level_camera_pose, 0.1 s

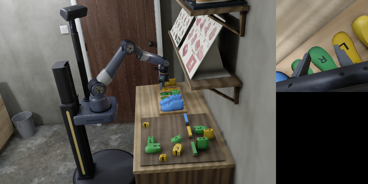R 103 930 1876, -15 99 6, 37 0 93, 60. Base. Camera 1005, -5 45 89, 99 10 0
R526732719485599506537500593060 B500500500

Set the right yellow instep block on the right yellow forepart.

R522732707488599507550501587060
